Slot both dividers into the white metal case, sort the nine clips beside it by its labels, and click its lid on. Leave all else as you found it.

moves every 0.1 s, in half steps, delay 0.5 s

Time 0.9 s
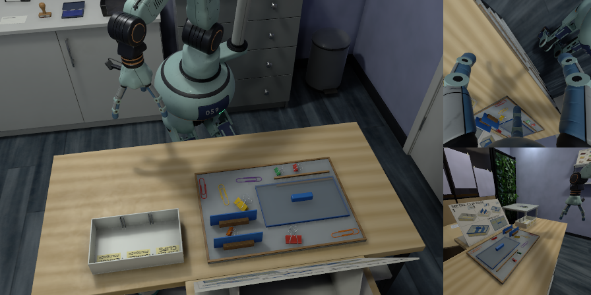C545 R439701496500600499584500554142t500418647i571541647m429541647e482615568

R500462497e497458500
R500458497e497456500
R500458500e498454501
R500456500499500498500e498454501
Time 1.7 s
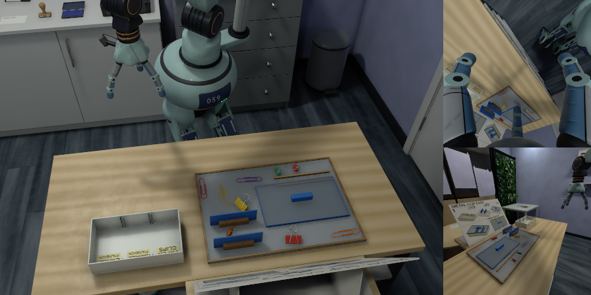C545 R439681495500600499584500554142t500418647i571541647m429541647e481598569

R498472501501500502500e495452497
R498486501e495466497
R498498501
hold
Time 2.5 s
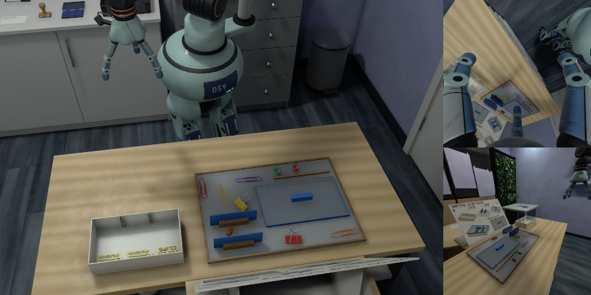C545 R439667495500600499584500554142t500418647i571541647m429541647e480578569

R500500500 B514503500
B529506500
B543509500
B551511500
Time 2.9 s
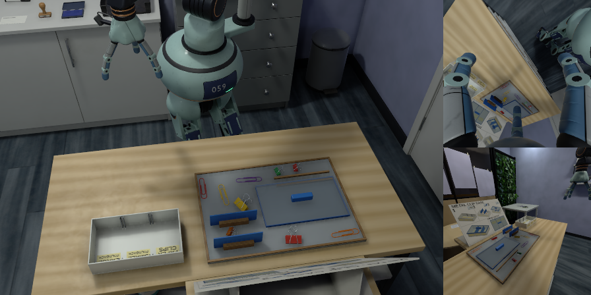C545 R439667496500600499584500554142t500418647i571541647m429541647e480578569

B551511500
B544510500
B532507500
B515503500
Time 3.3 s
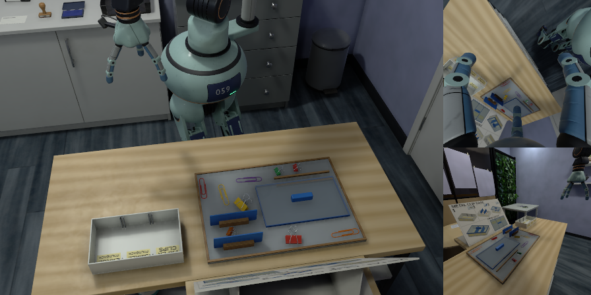C545 R444667491500600499584500554142t500418647i571541647m429541647e484578564

hold
hold
hold
hold
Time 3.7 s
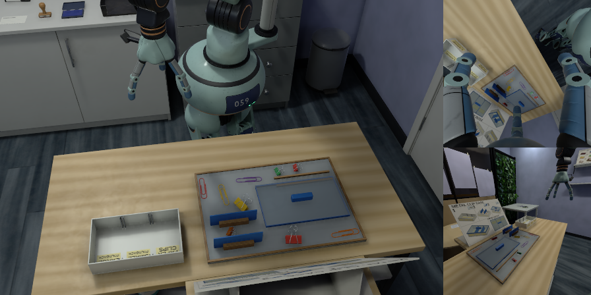C545 R461667474500600499584501554142t500418647i571541647m429541647e500578549

hold
hold
hold
R511514485498516501500t500508500i493496500m507496500
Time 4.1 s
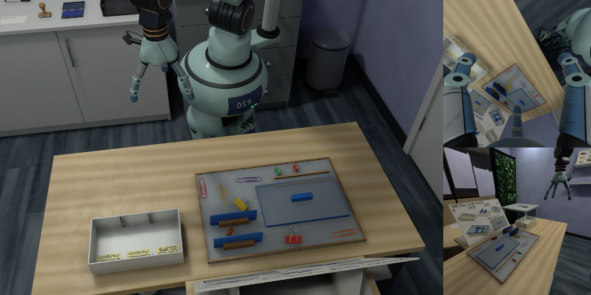C545 R461667474500600499584500554142t500418647i571541647m429541647e502578546

R526528469496532501500t500512500i490494500m510494500
R531532462496536501500t500511500i490494500m510494500
R529530464496536501500t500509499i491495499m509495499
R529532464496538501500t500506500i491495500m509495500
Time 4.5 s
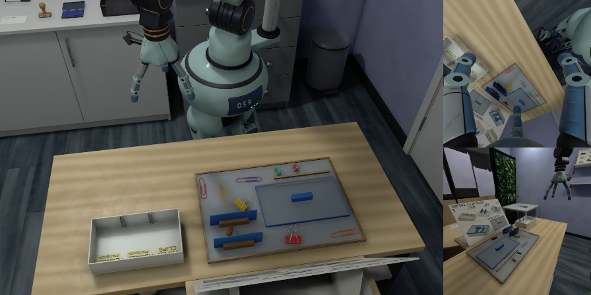C545 R461667473500600499584500554142t500418647i571541647m429541647e502578546

R529532464496538501500t500505500i490495500m510495500
R529532464494536502500t500505500i490494500m510494500
R529532464494536502500t500507500i490494500m510494500
R529532464496536501500t500508500i490494500m510494500
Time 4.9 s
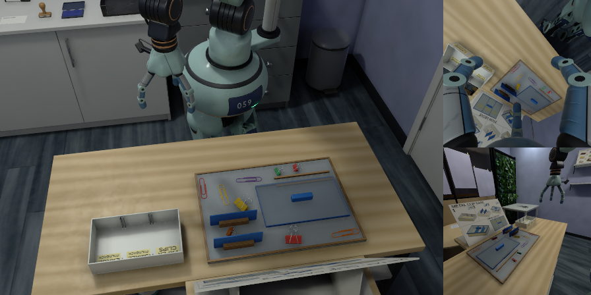C545 R467673467499600497594502534123t500430647i560535647m440535647e502579543

R529532464496536501500t500508500i490494500m510494500
R529532464496538501500t500508500i490494500m510494500
R529532464494538502500t500508500i490494500m510494500
R529532464494536502500t500509500i489494500m511494500
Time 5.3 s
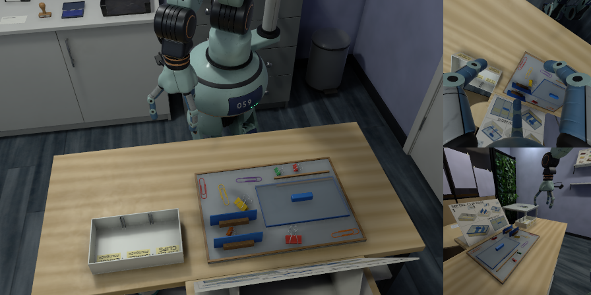C545 R473680459496600495600504506101t500437647i549528647m451528647e503581537

R529532464496536501500t500511500i489494500m511494500
R529532464496536501500t500512500i489494500m511494500
R529532464496536501500t500512500i489494500m511494500
R529532464496538501500t500512500i495497500m505497500
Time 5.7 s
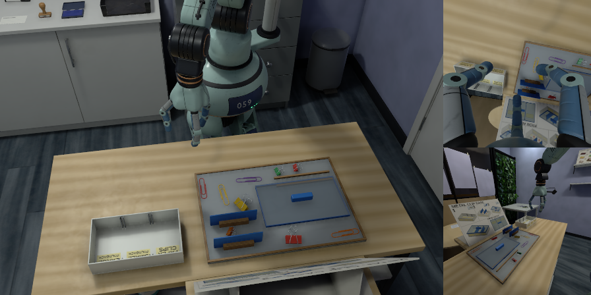C545 R479687451493600494597505478076t500447647i537521647m463521647e503584530

R529532464494538502500t500513500i495497500m505497500
R529532464494536502500t500513500
R529532464496536501500t500503499i493496498m507496498
R529532464496538501500t500512494i481489490m519489490
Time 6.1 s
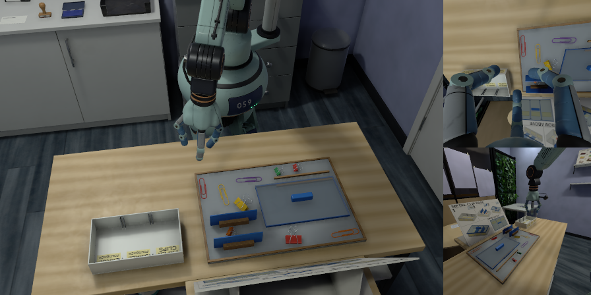C545 R486694443490599493588506452049t500460647i525515647m475515647e505588523

R529532464494536502500t500506498i493496497m507496497
R529532464494536502500t500514495i487493493m513493493
R529534464496536501500t500497503i511506505m489506505
R529534464496536501500
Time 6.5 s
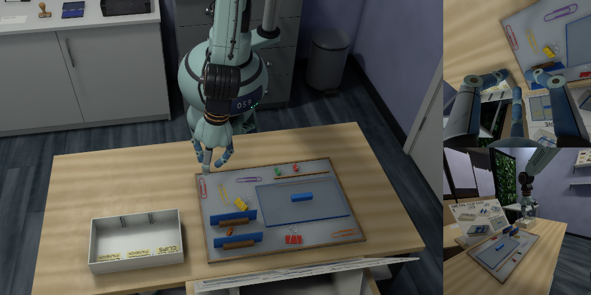C545 R492701435486599493571505429030t500476647i519511647m481511647e508593514

R531532462494538502500t500493504
R528532462494538502500i505503502m495503502
R526530466496534501500
R516520478497520500500
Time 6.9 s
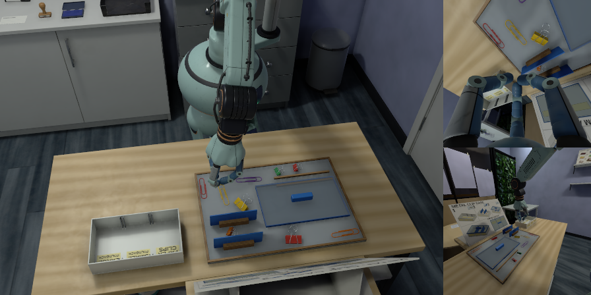C545 R498708427483598495548503412003t500486643i507504641m493504641e511601506

R506506492
hold
hold
R501534502
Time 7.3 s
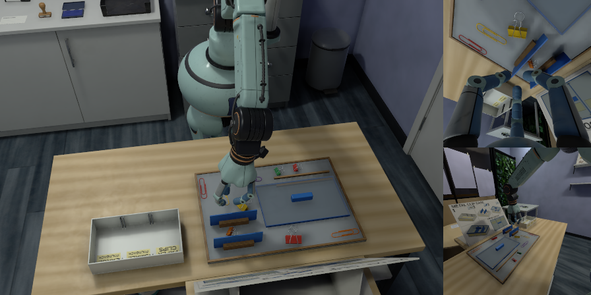C545 R504715419480598497521501402025t500479647i518510646m482510646e514610498

R501568504498502501500
R501572504
R501552502
R501528502
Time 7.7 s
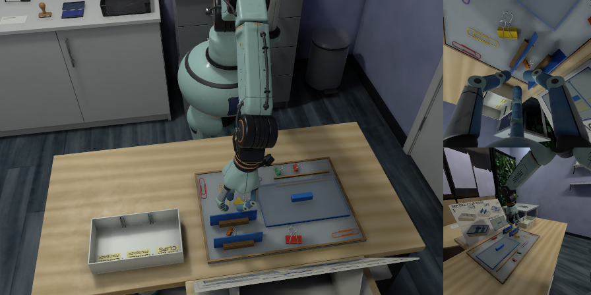C545 R506717417480598497516500401025t500479647i518510646m482510646e515614495

hold
R498500501
Rt500505500i496498500m504498500
hold
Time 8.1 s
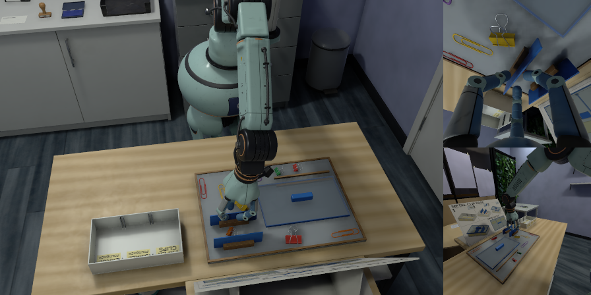C545 R506729417480598497515500401025t500479647i518510646m482510646e516618492

Rt500505500i496498500m504498500
Rt500505500i496497500m504497500
Rt500505500i496498500m504497500
Rt500505500i496497500m504497500
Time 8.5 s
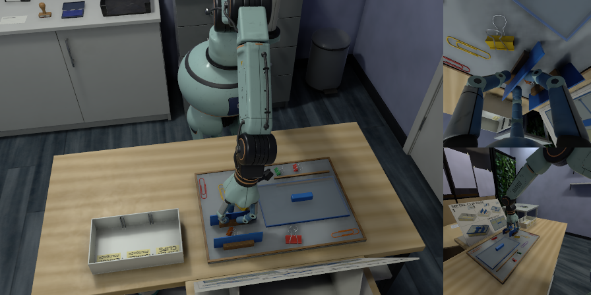C545 R506731418480598497515500401025t500479647i518510646m482510647e516620491

Rt500505500i496498500m505498500
Rt500505500i496497500m505498500
Rt500500499i499500500m505497500
Rm505496499
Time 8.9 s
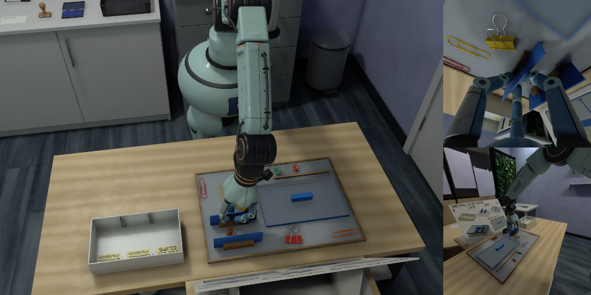C545 R506731418480598497515500401013t500486647i513508647m487508647e516620491

Rt500509496i491494495m508494495
Rt500522489i477486484m521487483
Rt500531480i467480470m531481469
Rt500532476i466479465m534479464
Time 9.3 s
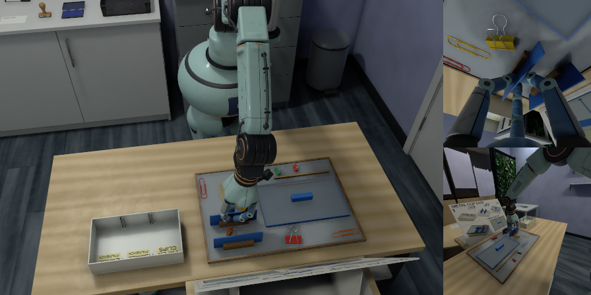C545 R506731418480598497515500401006t500490648i510506647m491506648e516620491

Ri467479466
Rm533479465
Rt500530477
hold
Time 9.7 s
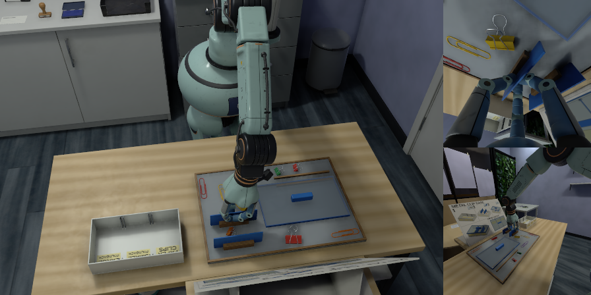C545 R506731418480598497515500401000t500492647i506505646m495505646e516620491

hold
R500478500500498500500
R499454498500496500500
R493440498499484498500
R486438496500470500500t500530478
R475446496498462501500
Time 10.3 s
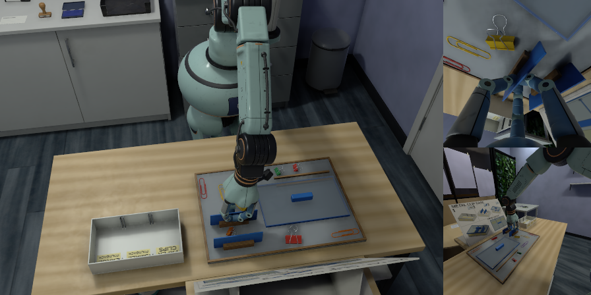C545 R506731418480598497515500401000t500493646i505505645m495505646e516620491

R465460491498462501500
R451476487500462503500
R441490485501462502500
R437498483500464500500
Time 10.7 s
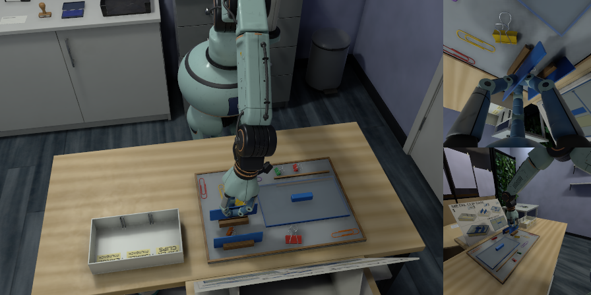C545 R506723417480598495521499402000t500493646i505505645m495505646e515615494

R435500483498464501500
R433500481498462501500
R433500481498462501500
R435500483498462501500
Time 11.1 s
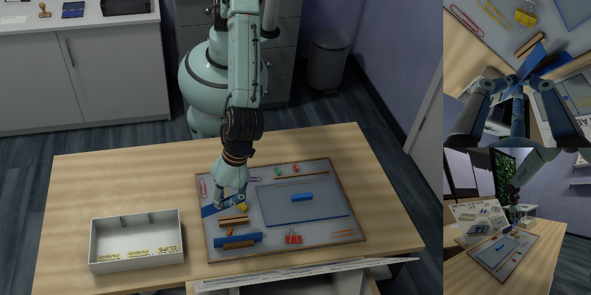C545 R498714415481598489547499412000t500493646i505505645m495505646e511610498

R435500483498462501500
R435500483498462501500
R436500482498464501500
R433502481498462501500
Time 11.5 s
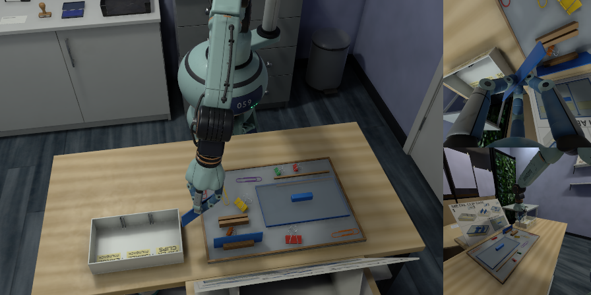C545 R484714411485597484570499429000t500493646i505505645m495505646e504610497

R433502481498462501500
R435504483498464501500
R435506483498464501500
R433506481498462501500
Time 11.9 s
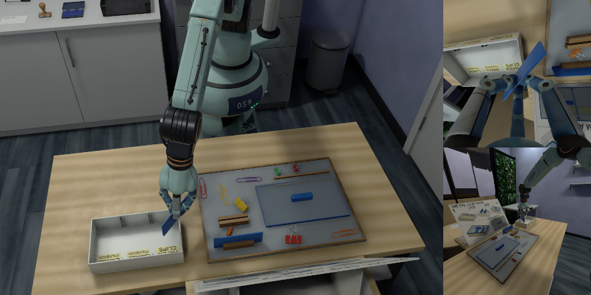C545 R470714408489597479587499451000t500493646i505505645m495505646e495613496

R433506481498462501500
R435508483497462503500
R440508483496466501500
R464504489497480500500
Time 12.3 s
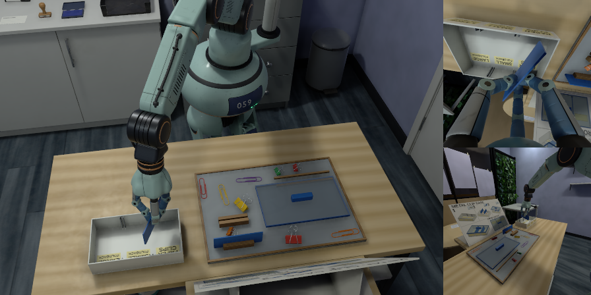C545 R455714404495597477597500478000t500493646i505505645m495505646e486619494

hold
hold
hold
R500512500500502500500
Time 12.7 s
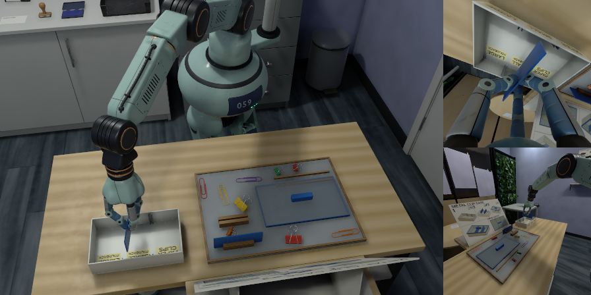C545 R441716400500597475600501506000t500493646i505505645m495505646e476630491

R498522501500504500500
R498520501
R500510500
R501504502
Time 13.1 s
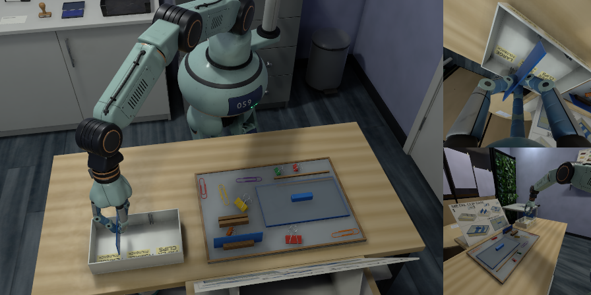C545 R436716398503597474599501515000t500493646i505505645m495505646e472635490

R500502503
R498500504
R500502506
R500506503502500499500
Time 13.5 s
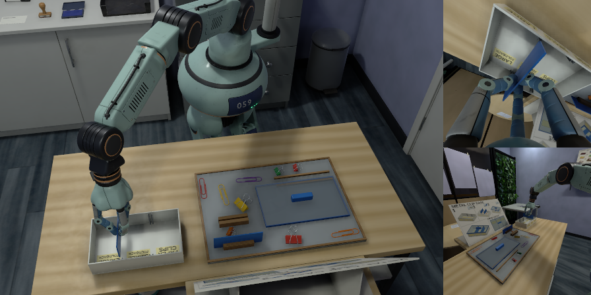C545 R436719399502597474599501514000t500493646i505505645m495505646e472636490

R500512500
R499520498506500500500
R500522497507500502500
R502518499
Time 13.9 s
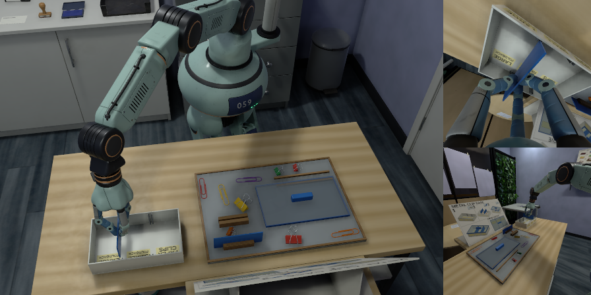C545 R436720399502596474599501514000t500493646i505505645m495505646e472636490

hold
hold
hold
R499516498503500500500
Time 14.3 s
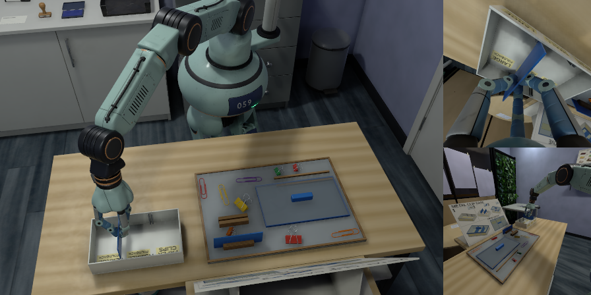C545 R436722399503597476599501514000t500493646i505505645m495505646e472638489

R500532497506500500500
R500534497
R500524500
R500516500
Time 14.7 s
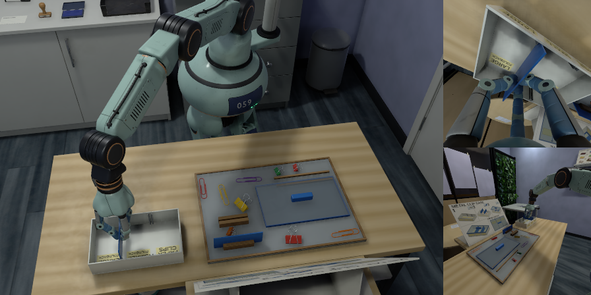C545 R436724399502597477599501514000t500493646i505505645m495505646e472640489

R500510500t500524485i474483477m527483476
Rt500509496i490494494m510493494
Rt500499500i501500500m499500500
Rt500497500i502502500m498502500
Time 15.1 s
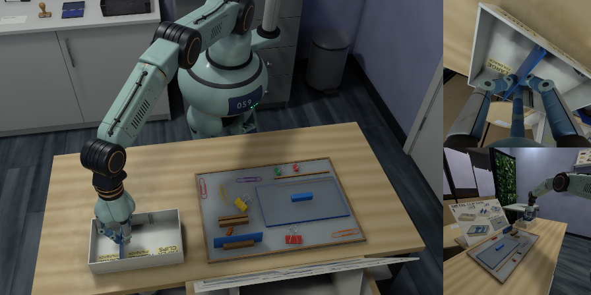C545 R436730399502598480599501514000t500493646i505505645m495505646e472646487

R500498500t500496499i504502499m496502499
Rt500486499i511505500m488506500
Rt500486499m488505500
Rt500491500i509504501
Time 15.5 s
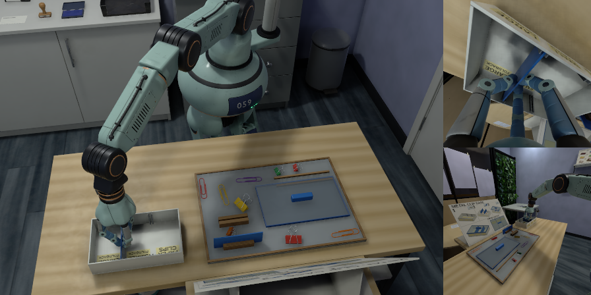C545 R436732399502598480599501514000t500492646i506505645m495505646e471647487

hold
R500496500500502500500t500499500i501500500m499499500
R503474500502508499500t500503499i495496498m505496498
R510452499503516497500t500499500i501499500m500499500
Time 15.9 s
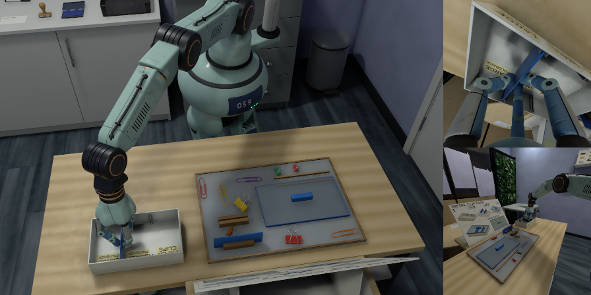C545 R436732399502598480599501514010t500486646i510508645m491508646e472647487

R520446501503526497500t500506498i493495497m507496497
R530452501503532497500t500512496i486492493m514492493
R544470501506536498500t500515494i482490490m517490490
R554488501506536498500t500496502i507504503m493504503
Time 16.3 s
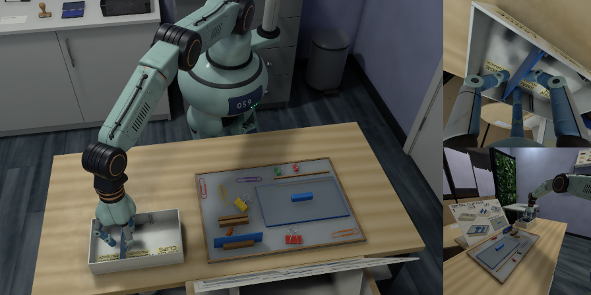C545 R436731399502598480599501513029t500477646i518512646m481512646e472647487

R561494500505536496500
R565498501505534496500
R564500503505534496500t500496502
R562500501504534499500
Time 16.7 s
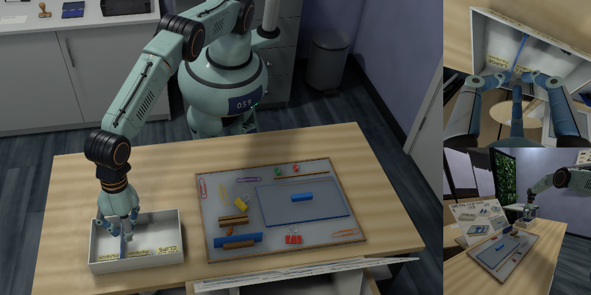C545 R440721399500598481600499495014t500482644i512507643m488507643e475639488

R565500501506536498500
R565500501505536496500
R564500503505534496500
R565500501505534496500
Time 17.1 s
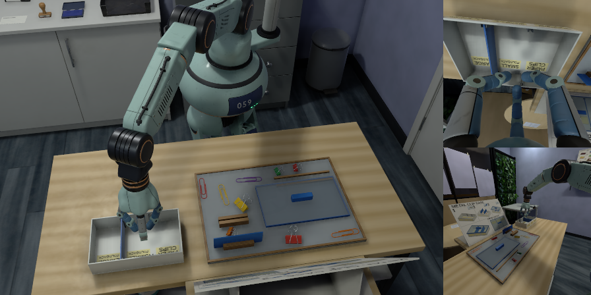C545 R453719399498599485595497469024t500479646i517509646m483510646e482634487

R564500500503536497500
R564500500503536497500
R565500501505534496500
R565500501505534496500
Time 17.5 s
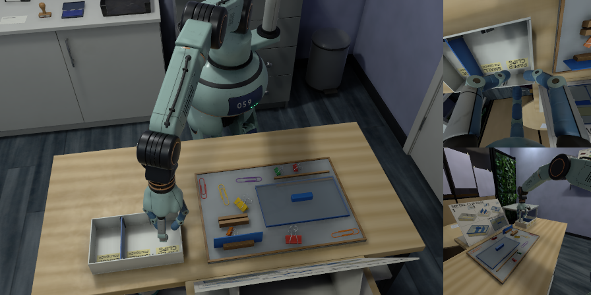C545 R467719399497599489583497444027t500478647i519510646m481511646e490631487

R562500501505536496500
R562500501505536496500
R562500501505534496500
R562500501505534496500
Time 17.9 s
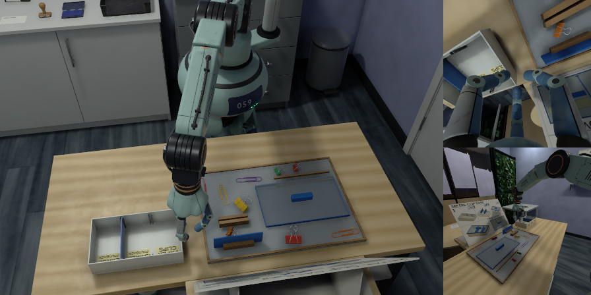C545 R481719399496600492565496424027t500478647i519510646m481511646e497630486

R562502501503534497500
R558502500503532497500
R535500501503520497500
R511500501
